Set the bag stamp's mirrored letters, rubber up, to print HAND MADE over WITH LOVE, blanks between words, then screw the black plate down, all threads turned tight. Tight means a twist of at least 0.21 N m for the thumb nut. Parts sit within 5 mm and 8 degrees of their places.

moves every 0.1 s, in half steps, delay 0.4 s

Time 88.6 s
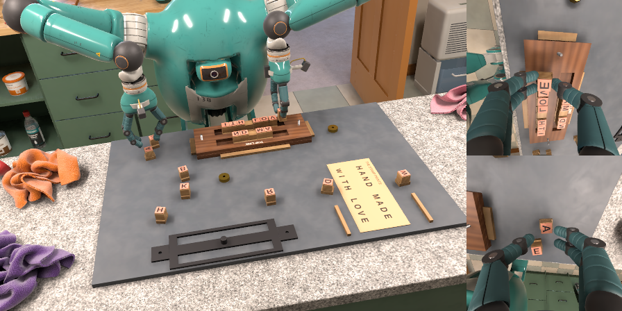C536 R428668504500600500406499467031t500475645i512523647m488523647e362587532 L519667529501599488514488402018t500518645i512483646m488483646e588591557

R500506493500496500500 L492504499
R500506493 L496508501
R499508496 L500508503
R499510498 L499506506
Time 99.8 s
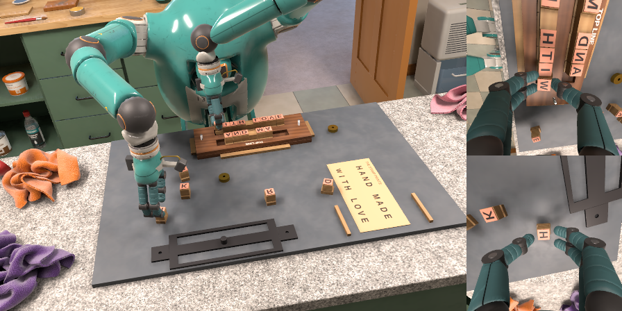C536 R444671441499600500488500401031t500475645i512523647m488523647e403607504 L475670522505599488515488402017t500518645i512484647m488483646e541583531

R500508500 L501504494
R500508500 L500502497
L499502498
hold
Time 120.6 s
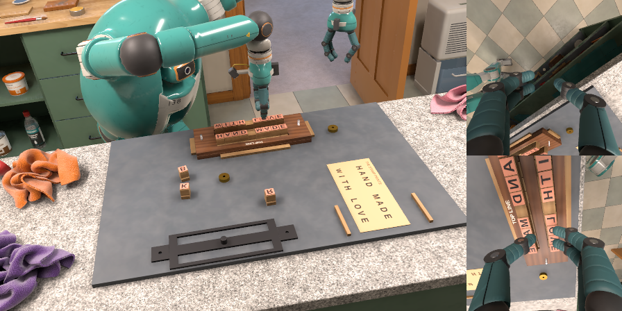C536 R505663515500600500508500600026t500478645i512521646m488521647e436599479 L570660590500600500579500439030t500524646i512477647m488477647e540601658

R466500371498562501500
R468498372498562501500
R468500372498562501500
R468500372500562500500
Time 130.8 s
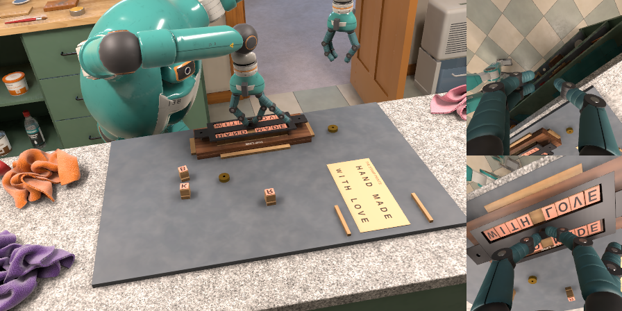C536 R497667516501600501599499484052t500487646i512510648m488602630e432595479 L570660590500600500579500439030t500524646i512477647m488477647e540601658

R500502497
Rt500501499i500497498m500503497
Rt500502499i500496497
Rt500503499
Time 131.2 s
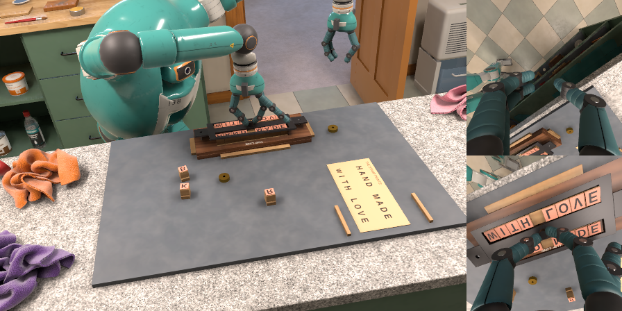C536 R498668516501600501599499484052t500487646i512510648m488602630e433595479 L570660590500600500579500439030t500524646i512477647m488477647e540601658

Rt500505498i500493496
Rt500507498i500491496
Rt500508497i500488495
hold
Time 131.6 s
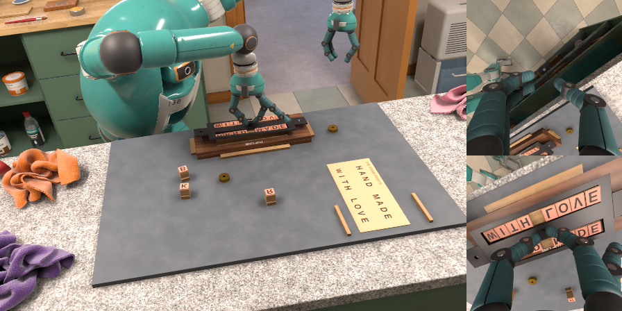C536 R498668516501600501599499484053t500486646i512511647m488603629e433595479 L570660590500600500579500439030t500524646i512477647m488477647e540601658

hold
Rt500500501i500497500
R500502497503500500500t500501500i500495499
Rt500502500i500492499
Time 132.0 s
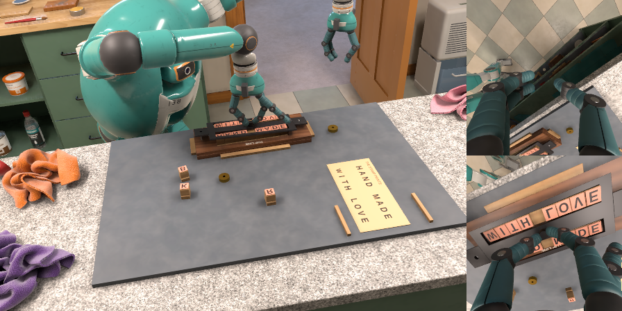C536 R497668516501600501599499484052t500487645i512510647m488603629e433595479 L570660590500600500579500439030t500524646i512477647m488477647e540601658

R499502498t500504499i500490498
R498502501t500506498i500489497
R500502503t500508496i500487494
R501502502
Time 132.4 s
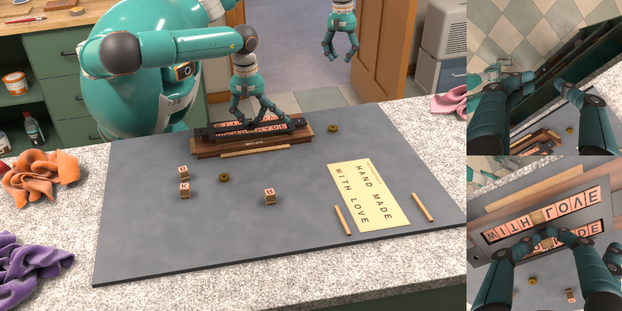C536 R498668516501600502599499484053t500487646i512511648m488603629e432595478 L570660590500600500579500439030t500524646i512477647m488477647e540601658

R503502500500502500500
R502500499
R500500497t500501500i500498498
R500502497i500497497
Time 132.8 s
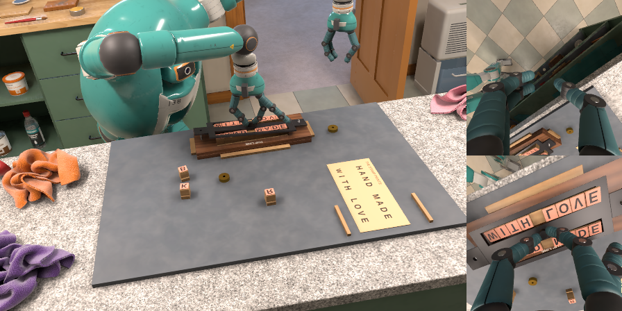C536 R498668516501600502599499484053t500487645i512510648m488603629e433595479 L570660590500600500579500439030t500524646i512477647m488477647e540601658

Rt500503501i500496497
R500502500500498500500t500504500i500493496
R500502503t500506500i500490496
Rt500506498i500487495
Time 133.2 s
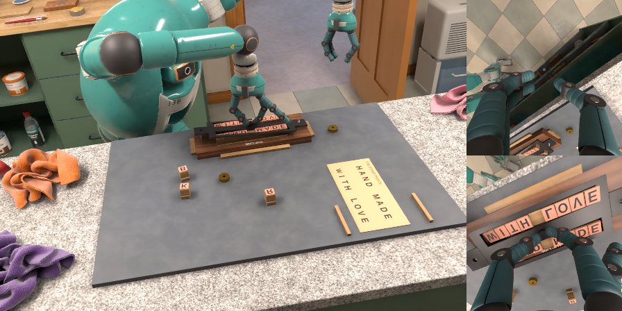C536 R498668516501600502599499483053t500487645i512511647m488603629e433596478 L570660590500600500579500439030t500524646i512477647m488477647e540601658

R499502498
hold
Rt500500499i500496499
R502502499t500500498i500494499
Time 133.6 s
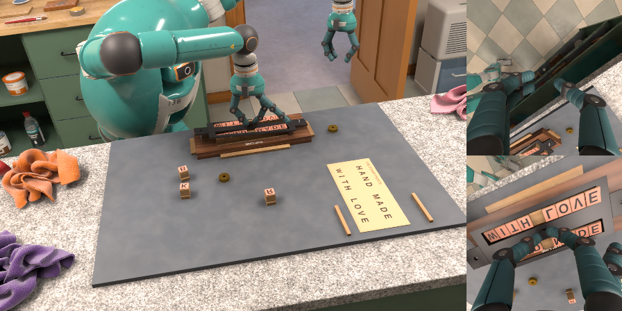C536 R497668516501600502599500484052t500488646i512511647m488603629e433595479 L570660590500600500579500439030t500524646i512477647m488477647e540601658

Rt500501497i500491498
Rt500503497i500489497
R500500500t500507497i500488496
Rt500510497i500488495
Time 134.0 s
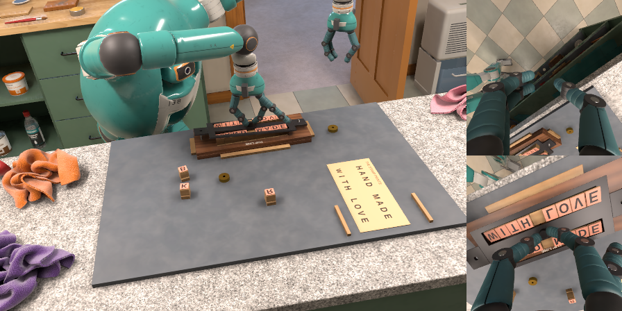C536 R498668516501600502599500484054t500486646i512511647m488603629e433596478 L570660590500600500579500439030t500524646i512477647m488477647e540601658

hold
R498500497497500500500
R498502497t500503501i500499499
R497502500t500505500i500498498
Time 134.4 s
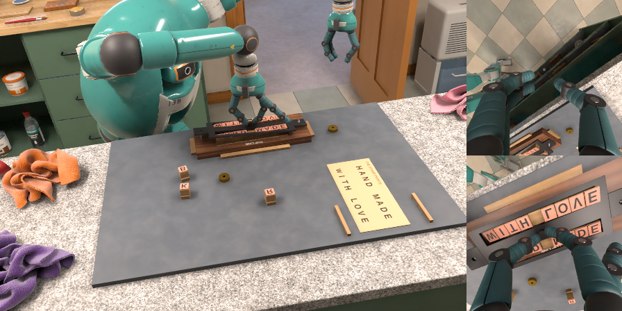C536 R498668516501600502599499484054t500485645i512508647m488603629e433596478 L570660590500600500579500439030t500524646i512477647m488477647e540601658

R497502502t500507500
R500504503t500508498i500495497
R502502503t500508497i500492496
R503502500500502500500t500506496i500487495
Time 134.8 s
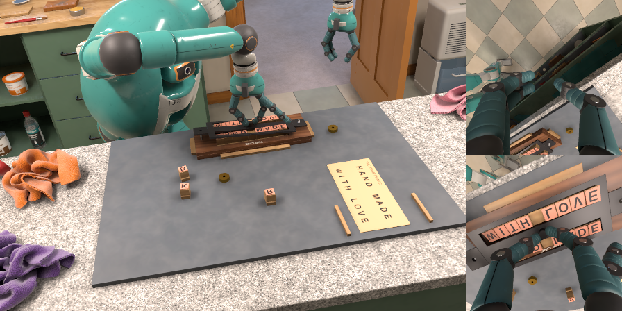C536 R497668516501600501599499484053t500487646i512511648m488603629e432595478 L570660590500600499579500439030t500524646i512477647m488477647e540601658

R503502498
hold
hold
hold
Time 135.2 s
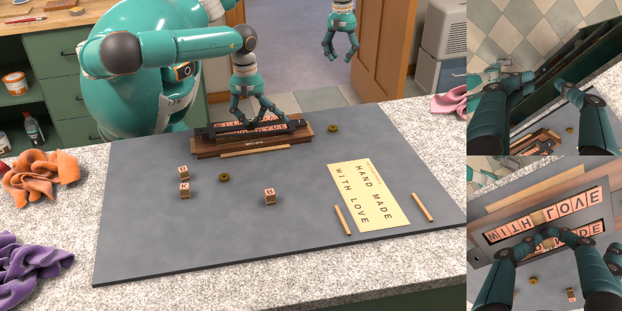C536 R497668516501600501599499483052t500489646i512512647m488603629e433595479 L570660590500600500579500439030t500524646i512477647m488477647e540601658

R500502500500498500500
R500502503
R498502501500498500500
R499500498t500499500i500494499
Ri500492498
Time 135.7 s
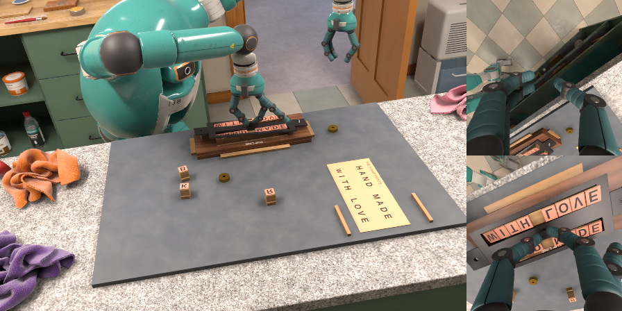C536 R497668516501600501599499483052t500488645i512511647m488603629e433595479 L570660590500600500579500439030t500524646i512477647m488477647e540601658

R500502500t500501500i500490498
Rt500503499i500489497
R500502500t500506498i500488496
Rt500510496i500488494
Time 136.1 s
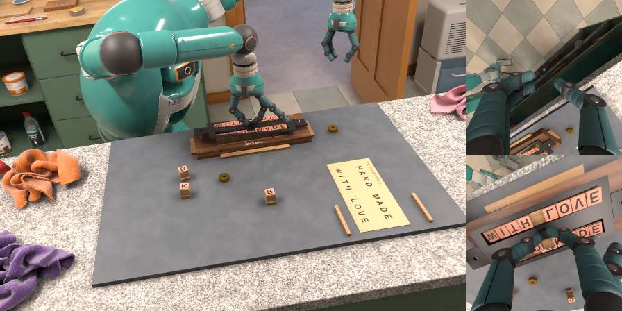C536 R497668516501600501599499485053t500488645i512511647m488603629e433595479 L570660590500600500579500439030t500524646i512477647m488477647e540601658

hold
hold
R502500499501502502500t500503499i500499498
R502500496503502500500t500504499i500498497
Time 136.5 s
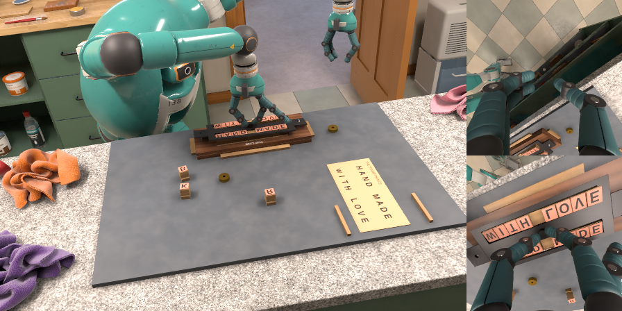C536 R497668516501600501599499484054t500485646i512509648m488603629e433596478 L570660590500600500579500439030t500524646i512477647m488477647e540601658

R500502497t500506498i500497497
R497502500t500508498i500493497
R498502504t500508497i500490497
R500502507t500508496
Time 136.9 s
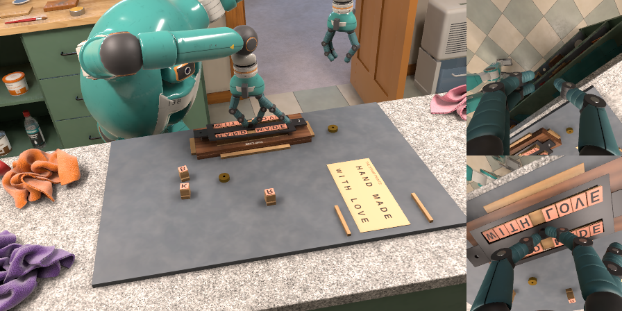C536 R497668516500600501599500484054t500486646i512510647m488603629e433596478 L570660590500600500579500439030t500524646i512477647m488477647e540601658

R504502505
R504502499500502500500
R505502496t500499500i500496499
R502504496t500501500i500494499
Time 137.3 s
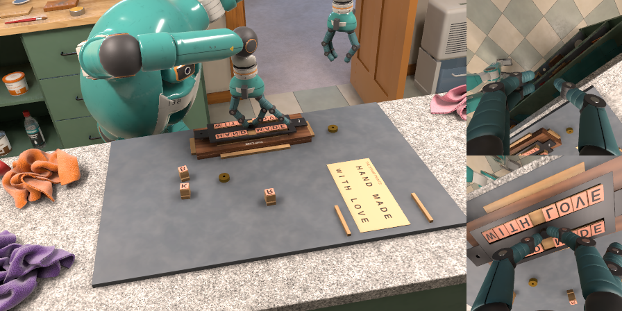C536 R497669516501600502599499484052t500488646i512512647m488603629e433596478 L570660590500600500579500439030t500524646i512477647m488477647e540601658

Ri500492498
R500502500500498500500t500506498i500491497
R500502503t500509497i500490496
R498502504500498500500t500512495i500489495
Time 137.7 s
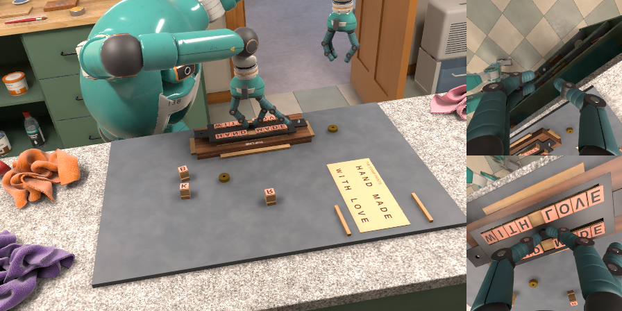C536 R498669516501600502598500483054t500486646i512510647m488603629e433597478 L570660590500600500579500439030t500524646i512477647m488477647e540601658

R498502501
R499502498
R499502498t500501500i500498499
R500502500500502500500t500502499i500497498
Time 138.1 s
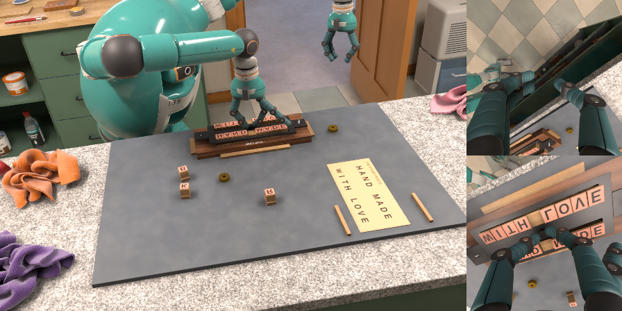C536 R498670516501600502599499484053t500486646i512509647m488603629e433597478 L570660590500600500579500439030t500524646i512477647m488477647e540601658

R500502500t500503499i500495497
Rt500505498i500492496
Rt500507497i500490496
Rt500509495i500489495
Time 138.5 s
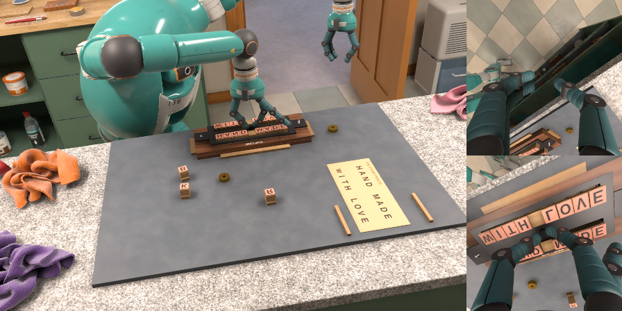C536 R497670516501600502599499484053t500487646i512510648m488603629e433597478 L570660590500600500579500439030t500524646i512477647m488477647e540601658

hold
R502502499
R502506499t500501501i500497500
R500506500t500502501i500496500
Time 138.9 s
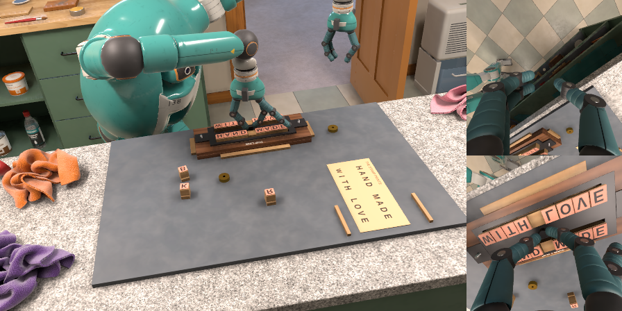C536 R497671516501600502599499483053t500487646i512510647m488603629e433597478 L570660590500600500579500439030t500524646i512477647m488477647e540601658

Rt500504501i500495500
Rt500507499i500492499
Rt500510496i500491497
R500500500t500510495i500489495
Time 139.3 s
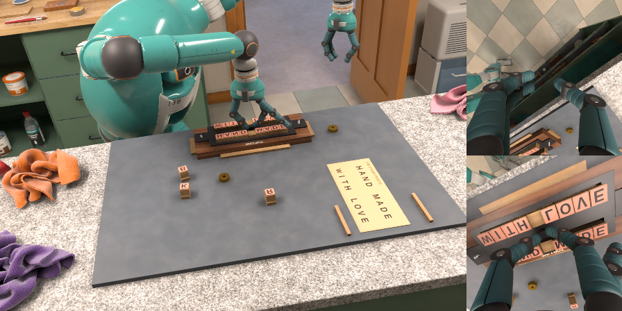C536 R498671516501600502599499483054t500486646i512510647m488603629e433598478 L570660590500600500579500439030t500524646i512477647m488477647e540601658

hold
hold
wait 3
Rt500495500i500505500
Rt500490499i500508500
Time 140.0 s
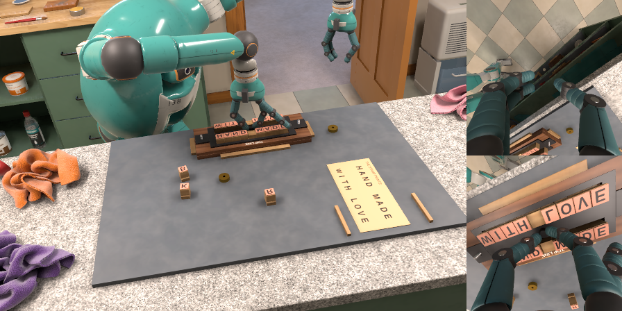C536 R497671516501600502599499483053t500487646i512510648m488603629e433598478 L570660590500600500579500439030t500524646i512477647m488477647e540601658

Rt500492498i500507499
Rt500492499i500506500
Rt500500501i500501500
Rt500503501
Rt500505500i500499499
hold
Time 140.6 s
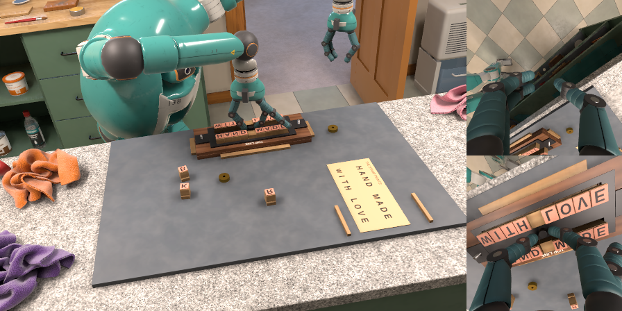C536 R498671516501600502599499483064t500479645i512516647m488603629e433598478 L570660590500600500579500439030t500524646i512477647m488477647e540601658

Rt500502500
hold
hold
R500484500t500490500i500510500m500462518 L498500487500490500500t500503500i500497500m500497500
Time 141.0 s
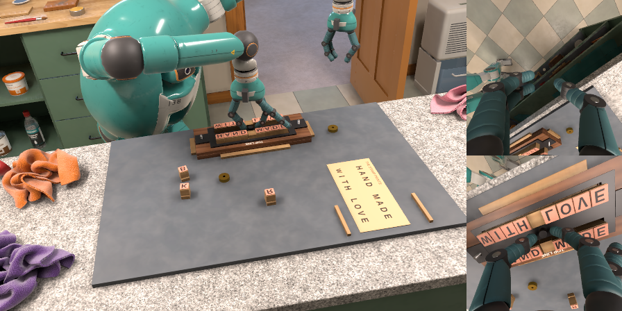C536 R497671516501600502599499483063t500480646i512517647m488603629e433598478 L570660590500600500579500439030t500524646i512477647m488477647e540601658

R500470500500496500500m500459518 L493500470500476500500
R497468492500484500500 L486500434500450500500t500503500m500497500
R493476483500466500500m500482503 L478500399500424500500
R487486470500440500500m500486501 L471500377500408500500
R482494459499418498500m500488500e471510481 L471500370498400501500e498486382
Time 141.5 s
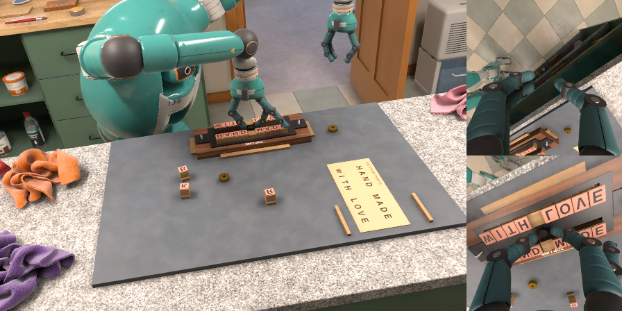C536 R498669516501600502599499484059t500478646i512520646m488587640e433597478 L569660588500600500582500443033t500526646i512476647m488476647e540601657

R478500454497406500500m500489500e467514479 L471500370498398501500
R478500454499402498500m500489500e466514481 L471498370500398500500
R478502454500402500500m500488500e470516483 L469502371500398500500
R480498453500400500500m500488500e467516482 L470504373499400498500
